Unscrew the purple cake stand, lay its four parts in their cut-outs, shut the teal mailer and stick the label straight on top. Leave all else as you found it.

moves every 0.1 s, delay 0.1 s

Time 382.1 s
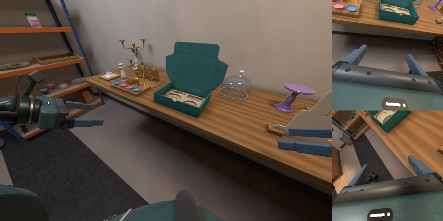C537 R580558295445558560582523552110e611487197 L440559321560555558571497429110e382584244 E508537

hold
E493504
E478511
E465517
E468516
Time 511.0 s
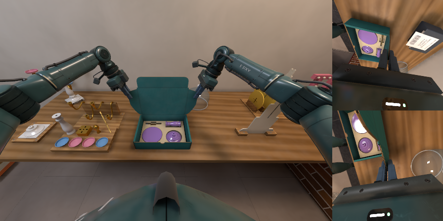C541 R538581367462593499499500600005e592542301 L455582366537593500500500600006e405540298 E500541

hold
R500500499500503500497 L500500499500496500497
R499499497500507500500 L500500498500492500500
R499499496500512500500 L500500496500489499500
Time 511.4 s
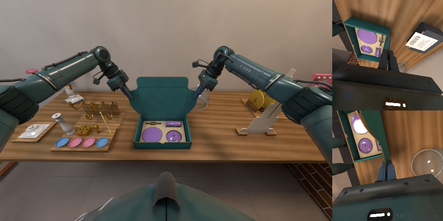C541 R538581366462593500502500600002e592542300 L455582366537593501496500600003e405540297 E500541

R499500495500515500500 L501500495500485499500
R499500495500517500500 L502500494500483500500
R499500495500518500506 L502499494500483500500
R498499495500518500500 L502500494499483499506
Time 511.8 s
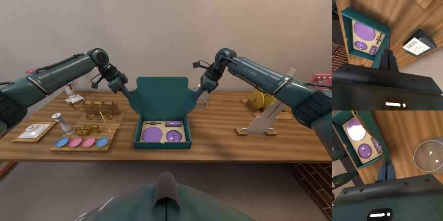C541 R537581364463593509525500597002e598543298 L455582364536593510473500596002e400540294 E500541

R498499494500518500500 L502500495499482499500
R498499495499518500500 L503499495500482500500e492496494
R497499495499518500500 L503499495500482500500e493493495
R497500495500518500500 L503500495500482500500
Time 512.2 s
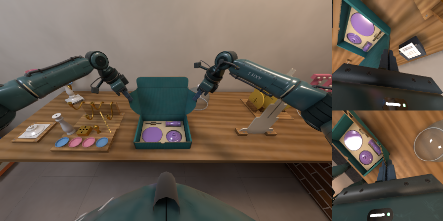C541 R537581362467593519550500587003e602542295 L456582362532593519449500586003e395540291 E500541

R496500495500518500500 L503500495500482500500
R496499496499518500500 L504499496499482500500
R496499496499518500500 L504500496499482500500
R496500496500517500500 L504500496500482500500
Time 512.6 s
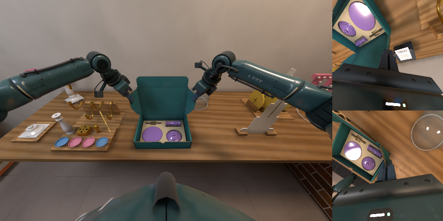C541 R535581360473593527571500570003e603542294 L458581360525593527428500569003e394538289 E500541

R496499496500518500500 L505500496500482500500
R495499497500518500500 L505500497499483500500
R495499498500518500500 L505500497499483500500
R495500498500517500500 L505500497500483500500
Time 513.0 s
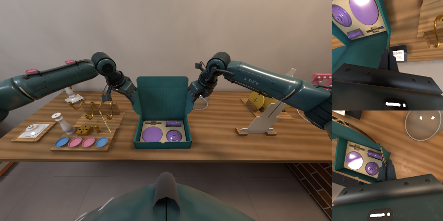C541 R533581359482593533587500549003e602541295 L460581358517593533412500547003e394537290 E500541

R496500498500516501500 L504500498500484500500
R497499498500512501500 L503500498500488499500
R498499499500508500531 L502500499499491500500
R499499499499505500500 L502500499499492500500
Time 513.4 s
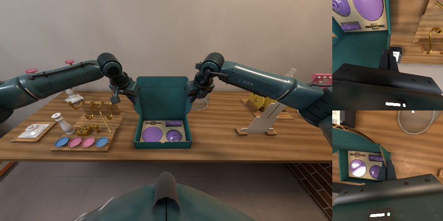C541 R531581358489593536595500530003e600540296 L462581357510593536404500528003e396536291 E500541

L502500499500492500500
R499500499500497501500 L503500499500491500500
R499500499501492501500 L504500500500488500500e507496505
R499501498501488501500 L505500500500485500500e509494506
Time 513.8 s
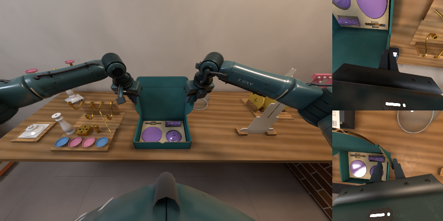C541 R531581358488593536595501530033e599540297 L463581357505593537401500515003e398536293 E500541

R499501497501485501500 L505500500500484500500
R499501497502483501500 L505500500500485500500
R499500497502483501500 L504500500500487499500
R499500497502483501500 L503500500500490499500
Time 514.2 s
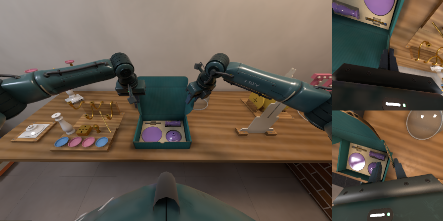C541 R531581357478591534586501551034e602541295 L465581357497593537400499492003e403534296 E500541

R499500497501482501500 L502500500500494500500
R499500497501482501500 L502500500500497500500
R498500497502483502500e505500496
R498500496502483502500
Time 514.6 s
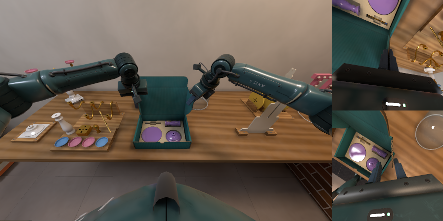C541 R531581355468590529569501572034e605543293 L465581357493593537401499484003e405534297 E500541

R499500496501482501500
R498500497501482501500
R498500498501482501500
R498500499500482500500
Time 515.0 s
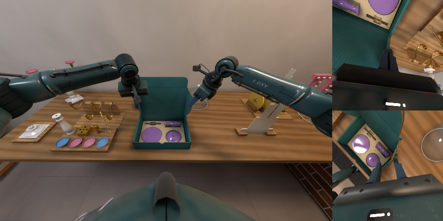C541 R530581354460589521548500588034e606544291 L465582357493593537401499484003e405534297 E500541

R498500500500482500500
R498500500500482500500
R498500500500482500500
R498500500500482501500 L501500500
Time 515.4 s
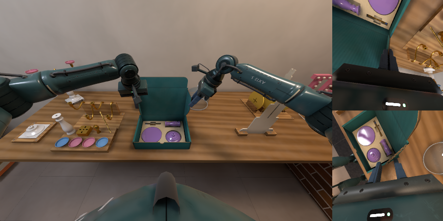C541 R531581354456589510522500597034e604545293 L465582357493593537401499483003e405534297 E500541

R498500500500484501500
R499500500500488500500
R498500500500491500500
hold
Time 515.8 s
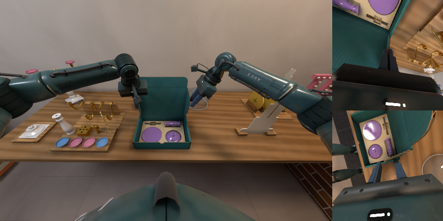C541 R531581354454589501501500600034e601545295 L465582357493593537401499484003e405534297 E500541

hold
hold
R498501498500500499500 L501501499
R498502496 L501501498501500499500
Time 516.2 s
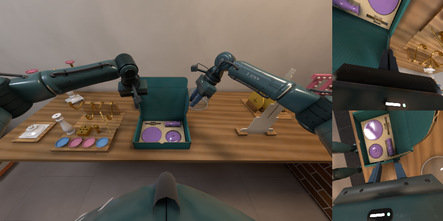C541 R530581354454589500499500600034e601545295 L465582357493593537401499484003e405534297 E500541

R498502494 L501502495503500499500
R498502492 L501503493505501500500
R499503491 L501504490507501500500
R499504489 L501505489508501499500
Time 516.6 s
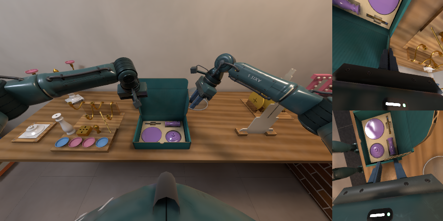C541 R530582351455589500499500600034e602546295 L465583355493590543401500484003e403535296 E500541

R499506487 L501506487509500499500
R499507486 L501508486510500499500
R499509485 L501510485511501499500
R499510484 L500512484512501499500
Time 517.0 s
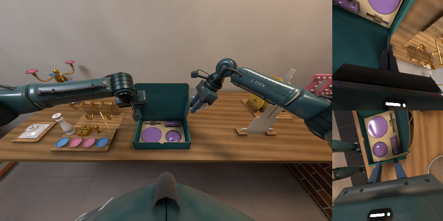C541 R530585346455589500499500600034e605547292 L465585350494582557401504484003e399537293 E500541

R499512484 L500515483513501499500
R500513484 L501517483513501499500
R499514485 L501518484513500499500
R499516485 L501520486513500499500e498516497
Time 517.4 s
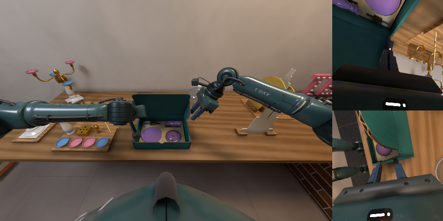C541 R530590339455589500499500600034e609550288 L465590343494567574401507486003e395543290 E500541

R499517487 L500521487513501499500
R500518488 L500521489513501500500
R500517490 L500521491512501500500
R500517492 L500521492512501499500
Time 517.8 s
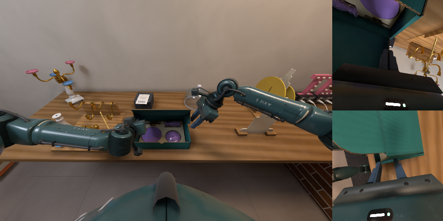C541 R530597333455589500499500600034e612553285 L465597338495549587401510488003e395551289 E500541

R500516494 L500520493511501499500
R500515494 L500519495510500500500
R500513496 L501517496509500500500
R500512497 L500515497508501500500e506511500
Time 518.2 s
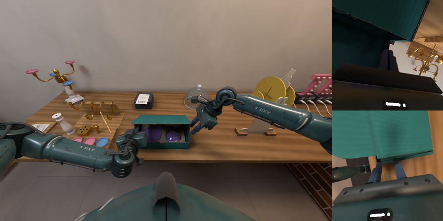C541 R530604330455589500499500600034e613555283 L466604335495532595401513491003e397561288 E500541

R500510498 L500513498506501500500
R500508499 L500511499504500500500
R500505499 L500508500502500500500
R501504500 L500506500501500500500
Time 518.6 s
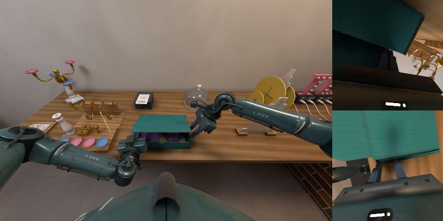C541 R530608329455589500499500600034e614557282 L466608334496522598401514493003e399566288 E500541

hold
hold
hold
R508494500
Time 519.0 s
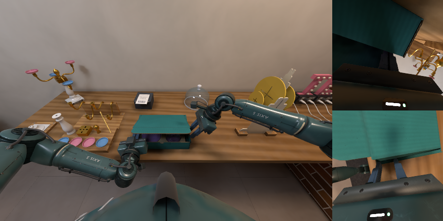C541 R530609329455589499499500600034e614557282 L466609334496520598401514493003e400567287 E500541

R516488500498501500500
R518484496491505503500
R516483492483509506500e508492493
R510486490477513508500e505494496
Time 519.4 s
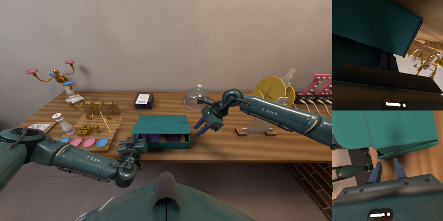C541 R537603328452587494504510599034e617555279 L466609334496520598401514493003e400567287 E500541

R504488489475515509500e502499498
R502489489474515509500e502504496
R501488489474515509500
R501488489474515509500
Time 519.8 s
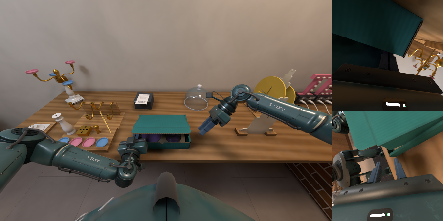C541 R539597323437574475521547585034e618554277 L466609334496520598401514493003e400567287 E500541

R501488490474515509500
R502488491475515510500
R502487491475514510500
R502487492474515509500
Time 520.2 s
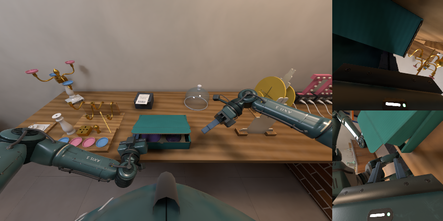C541 R539592318421552466529579554034e621557274 L466609334496520598401514493003e400567287 E500541

R501488493474515509500
R499490495475515509500
R497494497475514509500
R495499499474515510500
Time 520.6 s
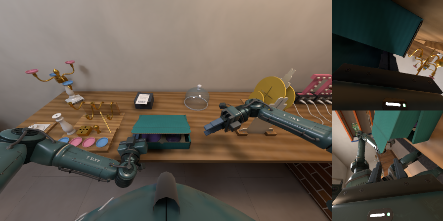C541 R540587316409527470525596512034e624558267 L466609334496520598401514493003e400567287 E500541

R492503501475515510500
R491505503476514509500
R492505504477513508500e502504493
R494504503482510506500
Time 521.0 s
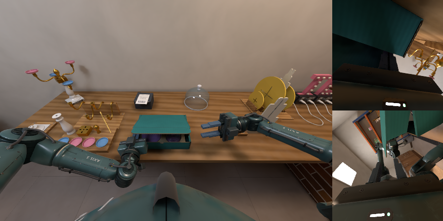C541 R536588316401505485509595471034e625562262 L466609334496520598401514493003e400567287 E500541

R496502502488507504500
R498502501494504502500
hold
hold
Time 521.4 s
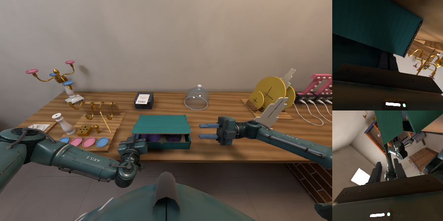C541 R535589317400498494501590455034e626563260 L466609334496520598401514493003e400567287 E500541

R494501499
R488502497
R485502497500501500500
R485502498500501500495
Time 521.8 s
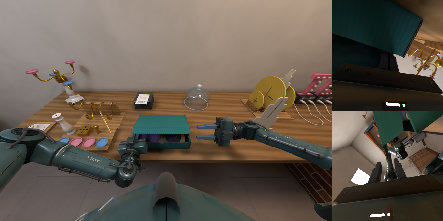C541 R531589316400498494501590456034e625563261 L466609334496520598401514493003e400567287 E500541

R485501499
R486501500500500500495
R486501500
R488500500500500500495
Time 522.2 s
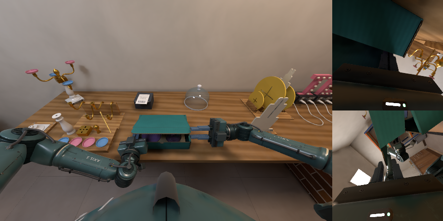C541 R525590316400498495500590456024e624566262 L466609334496520598401514493003e400567287 E500541

R493500500
R498500500500500500497
R500500500
R500500501500500500495
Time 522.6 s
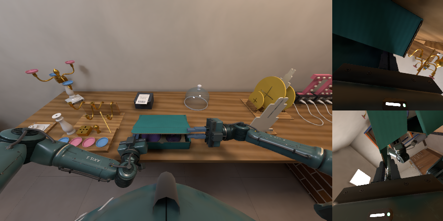C541 R522590316400498495501590456016e623567264 L466609334496520598401514493003e400567287 E500541

hold
R500501500500500500497
hold
R500501500500500500497
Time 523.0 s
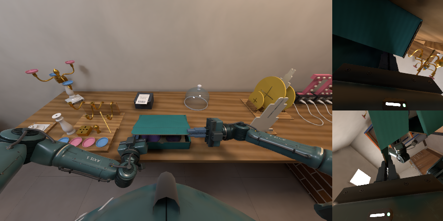C541 R522589316400498495500590456006e623567264 L466609334496520598401514493003e400567287 E500541

hold
hold
hold
L500500501499500500513
hold
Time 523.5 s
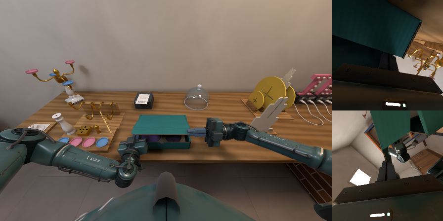C541 R522589316400498495500590457002e623567264 L466610334496521598401514493003e400567287 E500541

hold
hold
L501499495
L501497486
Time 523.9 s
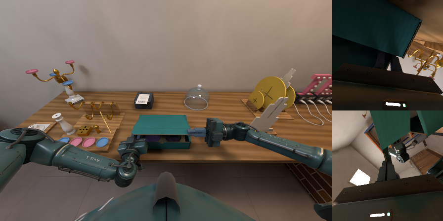C541 R522589316400498495500590457002e623567264 L466610334496521598401514493016e400566287 E500541

L501495477
R500501500 L501494472e497511492
L499494472e494515486
L495494475501501501500e490514482
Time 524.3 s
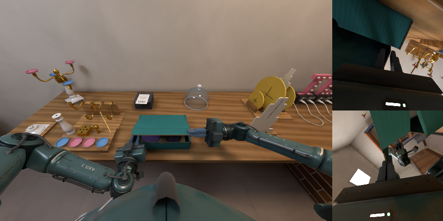C541 R522589316400498495500590456002e623567264 L466607323496522598401514493016e399569285 E500541

R500501500502501499500 L483495486504501503500e479506475
R500502500506501499500 L467495501507502506500e466491469
R500503500512500500500 L458494513506505509500
R500504500519500500500 L459491521502507510500
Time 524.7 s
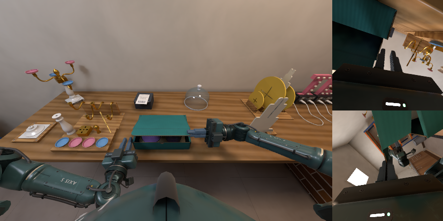C541 R522590315400498495500593462002e623567263 L456605320498515599400508497016e389571274 E500541

R500505500523500499500 L471489529493508508519
R500505501525500499500 L487487535483509506500
R500504501525500500505 L499485536478510505500e488460494
R500505501524500500500 L503486533478510504500e495463502
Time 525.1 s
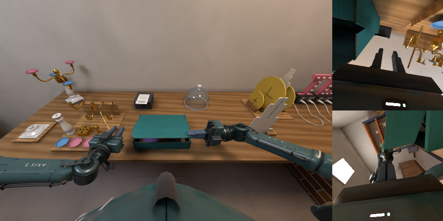C541 R522592315400500494500600495002e622569263 L445600333508531595401497509031e376553264 E500541

R500504502523500499500 L503486531479509503500
R500504503522500499500 L502487529480508503500
R500505502522500500500 L503487527480508503500
R500505502522501500500 L506488523481511504500
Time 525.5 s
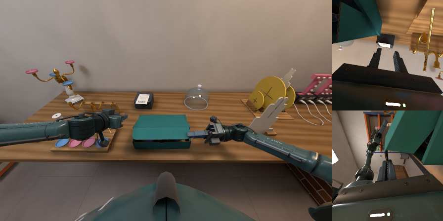C541 R522594316400502494500596528003e621572262 L446594347517559579403497524035e375539266 E500541

R500505503523501499500 L510489518482514505500
R500505504525500499500 L516491510484517505500e514478518
R500506505526500500500 L523493500487521504500e514486516
R500506505526500500500e497505501 L528496490491524503540e511492513
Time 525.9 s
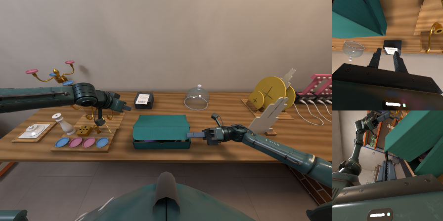C541 R522597318400503496500581559003e620575261 L452589354528577557411499546035e381527274 E500541

R500505505526500499500 L531498483494525503540
R500504506526500499500 L533501479495526503540
R500504506524500499500 L532501478496526502540
R500503505520500499500 L531500478496526502536
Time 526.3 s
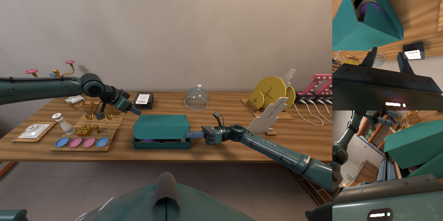C541 R522599320400504497500553585003e618577261 L466588347542583535435501576061e386525280 E500541

R500502503515500499500 L531500478496526502500
L531500479496526502500
R500500499497500499500 L530500479496526503500e522501520
R500498497488500500500 L529500480496525503500e522501519
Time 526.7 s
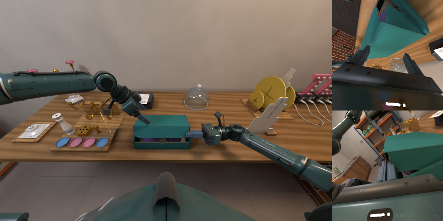C541 R522600321400505498500539592002e617579261 L479588338549586511469506595093e391527286 E500541

R500497495481500500500 L529501481497523502500e524503519
R500496494478500499500 L526504484497517501500e522503516
R500495494476500499500 L522507488498510500500
R500495494476500500500 L518510492
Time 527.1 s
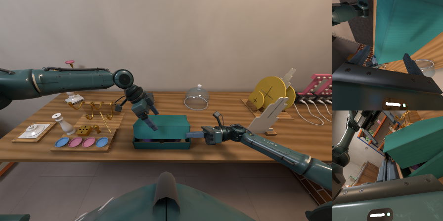C541 R522598319400504497500565576002e618577261 L491589330547588492498510599093e402527294 E500541

R500495495476500500500 L515510494
R500496496480500500500 L511508496
R500497498486500500500
R500499499492500500500
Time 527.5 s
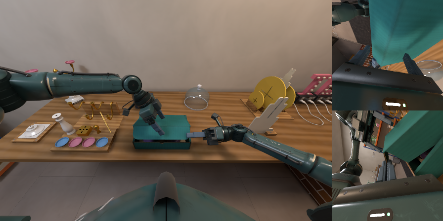C541 R522596317400503496500586551002e620574261 L497592328547588491500510599093e406529298 E500541

hold
hold
hold
L500503501500501500496
L500506501
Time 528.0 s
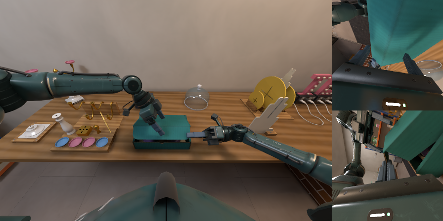C541 R522595317400503495500588547002e620574261 L497592328548588491500510599093e406529298 E500541

L500508500500501500497
L500507500
L500504500
R500500500499500499518
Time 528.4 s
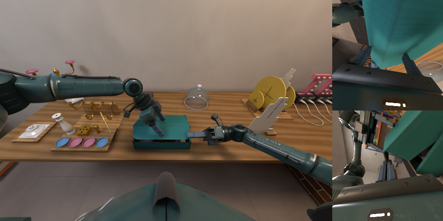C541 R522596317400503495500588547002e620574261 L497595328547588490501510599087e407531298 E500541

hold
R500500500500500500500
hold
R501500500
